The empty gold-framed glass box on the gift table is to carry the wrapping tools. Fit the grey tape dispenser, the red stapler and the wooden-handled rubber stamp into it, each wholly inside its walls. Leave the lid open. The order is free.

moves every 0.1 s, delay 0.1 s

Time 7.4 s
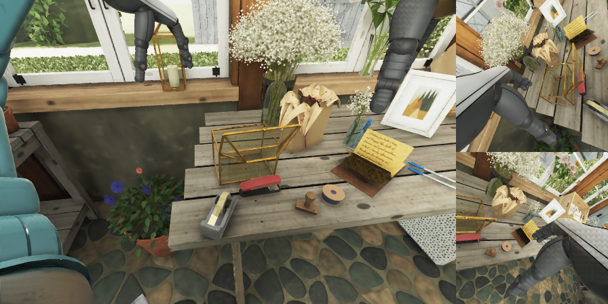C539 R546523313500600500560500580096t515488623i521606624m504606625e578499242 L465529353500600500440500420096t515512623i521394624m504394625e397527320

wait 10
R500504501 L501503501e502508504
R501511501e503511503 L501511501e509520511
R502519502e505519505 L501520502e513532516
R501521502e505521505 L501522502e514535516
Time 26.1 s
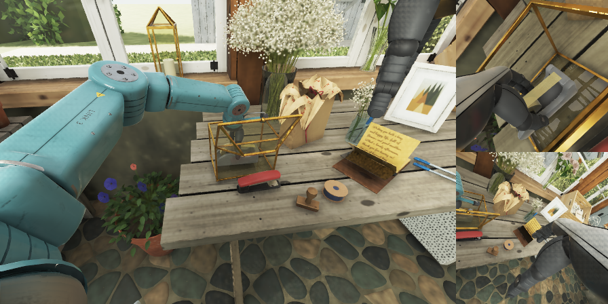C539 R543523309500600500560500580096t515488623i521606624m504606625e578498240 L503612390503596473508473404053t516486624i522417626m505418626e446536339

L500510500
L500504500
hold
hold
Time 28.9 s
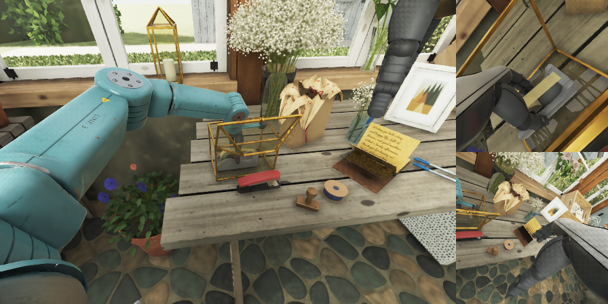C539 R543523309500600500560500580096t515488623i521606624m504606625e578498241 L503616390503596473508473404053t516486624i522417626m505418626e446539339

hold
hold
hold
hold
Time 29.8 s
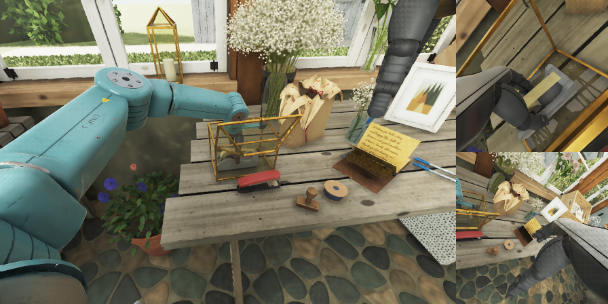C539 R543523309500600500560500580096t515488623i521606624m504606625e578498241 L503616390503596473508473404053t516486624i522417626m505418626e446539339

hold
hold
hold
hold
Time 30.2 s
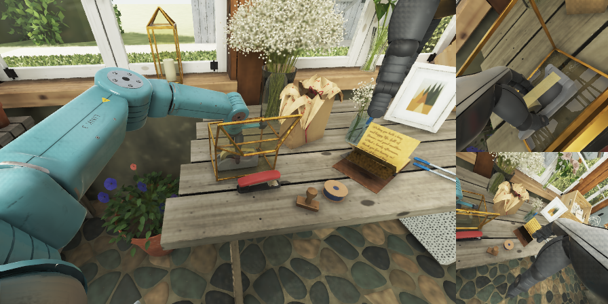C539 R543523309500600500560500580096t515488623i521606624m504606625e578498241 L503616390503596473508473404053t516486624i522417626m505418626e446539339

hold
hold
hold
hold
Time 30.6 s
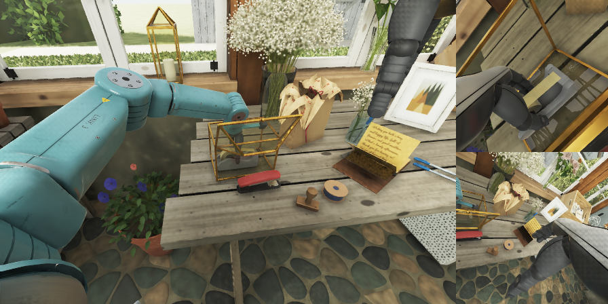C539 R543523309500600500560500580096t515488623i521606624m504606625e578498241 L503616390503596473508473404053t516486624i522417626m505418626e446539339

hold
hold
hold
hold
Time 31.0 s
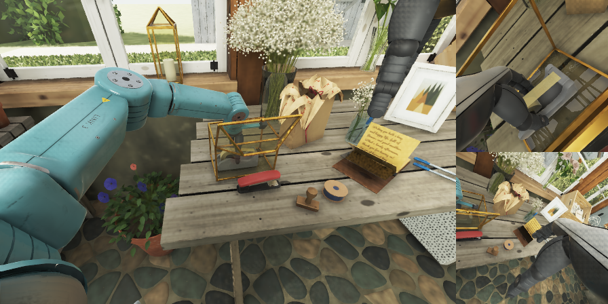C539 R543523309500600500560500580096t515488623i521606624m504606625e578498241 L503616390503596473508473404053t516486624i522417626m505418626e446539339

hold
hold
hold
hold
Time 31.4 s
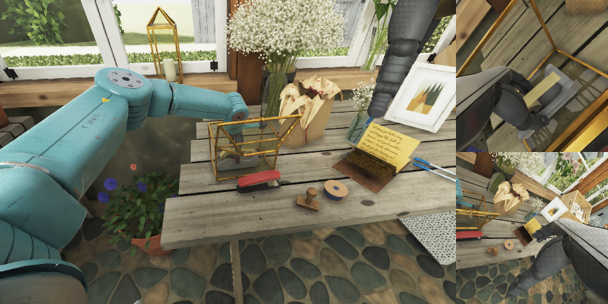C539 R543523309500600500560500580096t515488623i521606624m504606625e578498241 L503616390503596473508473404053t516486624i522417626m505418626e446539339

hold
hold
hold
hold
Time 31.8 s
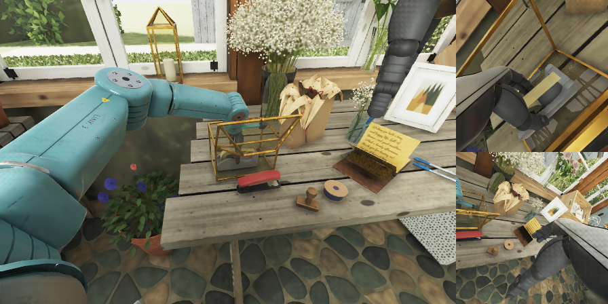C539 R543523309500600500560500580096t515488623i521606624m504606625e578498241 L503616390503596473508473404053t516486624i522417626m505418626e446539339

hold
hold
L500500499t503469493i499524496m500513497
Lt501488499i499509499m500505499
Lt500501500i500499500m500499500
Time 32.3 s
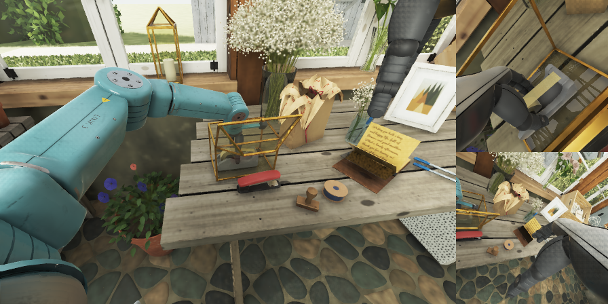C539 R543523309500600500560500580096t515488623i521606624m504606625e578498241 L503616390503596474508473404054t516486624i522417626m505418626e446539339

L500500500t500501500i500499500m500499500
Lt500501500i500498500m500498500
Lt500501500i500498500m500498500
L500499500t500503499i500496500m500496500
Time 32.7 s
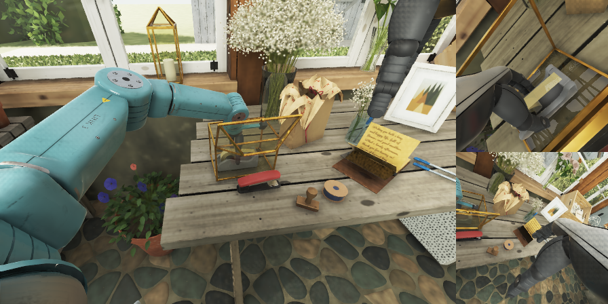C539 R543523309500600500560500580096t515488623i521606624m504606625e578498241 L503616390503596473508473404060t516490625i522415625m505416626e446539339

L500492500t499504499i500497500m500498500
L500483500500501501500t499502500i500499500m499500500
L501474500500502500500t499500500i500502500
L502468500500504499500i500504500m500502500e494483498
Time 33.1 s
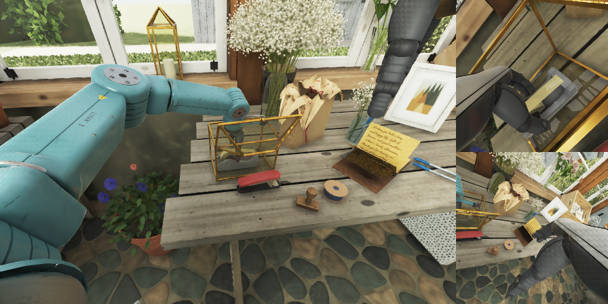C539 R543523309500600500560500580096t515488623i521606624m504606625e578498241 L503611390502596473508473404065t515493624i522412626m504414626e446538339

L503468500501509498500t500498500
L505472500502514498500
L507481500502516497500
L507488500502517496500
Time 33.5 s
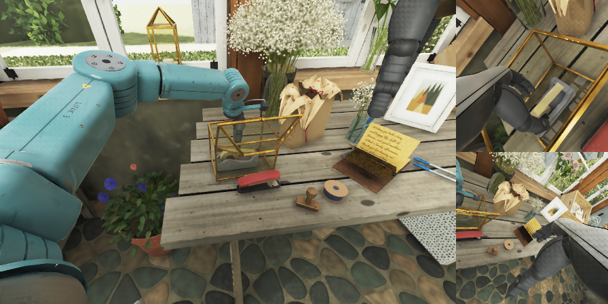C539 R543523309500600500560500580096t515488623i521606624m504606625e578498241 L505599390501597475492475403061t515492624i522415626m504415626e443532339

L506494500502517496500
L507496500501518496500
L507498499501518496500
L507498499501517496500
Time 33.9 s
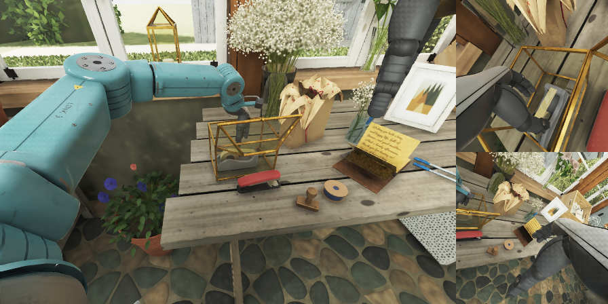C539 R543523309500600500560500580096t515488623i521606624m504606625e578498241 L508596390500597477466478408061t515491624i522415626m504415626e439532338

L506499499500517496500
L506500499499517496500
L506501498499518496500e502504501
L507501497499518496500
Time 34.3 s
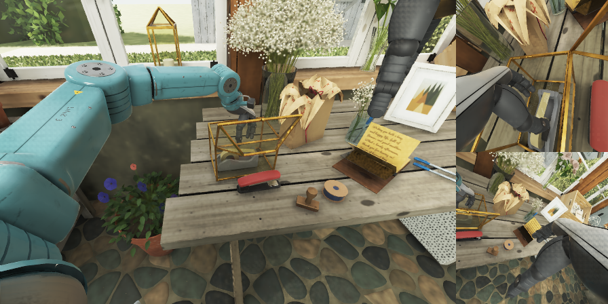C539 R543523309500600500560500580096t515488623i521606624m504606625e578498241 L511596389500597477443481420061t515491624i522415626m504415626e438535339

L506502496499517496500
L506504495499517497500
L506505495498518497500
L507505494498518497500
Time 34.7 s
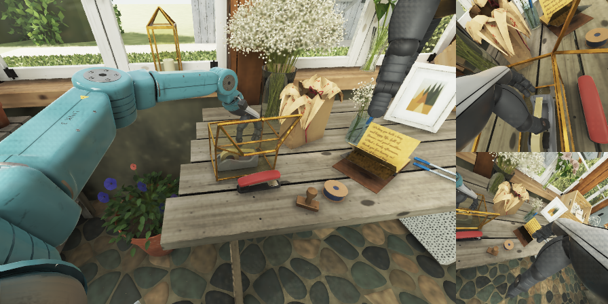C539 R543523309500600500560500580096t515488623i521606624m504606625e578498241 L514597387499597475424483438061t515491624i522415626m504415626e440538339

L507506494497518497500
L506507494497518498500
L506509494497517498500
L506512494498516498500
